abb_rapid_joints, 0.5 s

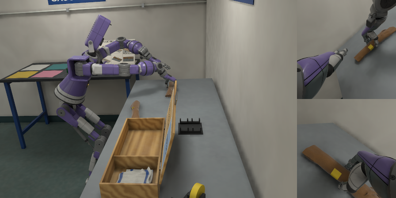R joints 117 3 -96 44 -112 52 -133, 726 24 877, 0 6 -100, 100 9 0, 29, tips 19 19 125, 22 64 127, 4 62 127, -13 60 123. L joints 145 56 -118 106 66 -48 49, 604 230 964, 11 3 -99, -98 19 -11, 29, tips 56 -104 74, 27 -143 96, 5 -154 102, -18 -145 98. Torso joints 366. Base. Camera 794 -2087 1628, -12 92 -37, 99 10 -6
T_ROB_R: MoveAbsJ [117.4,2.9,-96.4,44.3,-111.6,52.3,-133.2], vmax, fine, tool0;
T_ROB_R: g_MoveTo 29.0;
T_ROB_R: Set_thumb [18.5,19.0,124.9];
T_ROB_R: Set_index [22.4,64.4,126.7];
T_ROB_R: Set_middle [3.9,61.6,126.9];
T_ROB_R: Set_ring [-13.4,60.2,122.9];
T_ROB_L: MoveAbsJ [145.1,56.3,-118.1,105.5,66.5,-48.2,49.5], vmax, fine, tool0;
T_ROB_L: g_MoveTo 29.4;
T_ROB_L: Set_thumb [55.7,-104.0,74.3];
T_ROB_L: Set_index [26.8,-143.2,96.5];
T_ROB_L: Set_middle [4.5,-153.7,102.1];
T_ROB_L: Set_ring [-18.0,-145.0,97.6];
Set_torso [366.0];
Set_base [0.0,0.0,0.0];

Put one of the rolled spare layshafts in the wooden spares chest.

T_ROB_R: MoveAbsJ [117.3,2.7,-96.4,44.0,-111.4,52.6,-133.5], vmax, fine, tool0;
T_ROB_R: g_MoveTo 53.9;
T_ROB_R: Set_thumb [14.2,12.5,124.6];
T_ROB_R: Set_index [20.4,82.6,125.2];
T_ROB_R: Set_middle [3.8,81.5,125.0];
T_ROB_R: Set_ring [-12.6,81.3,121.1];
T_ROB_L: Set_thumb [55.7,-104.3,74.4];
T_ROB_L: Set_index [26.9,-143.2,96.5];
T_ROB_L: Set_middle [4.6,-153.1,101.4];
T_ROB_L: Set_ring [-17.2,-144.7,98.0];
Set_base [0.1,0.0,0.0];
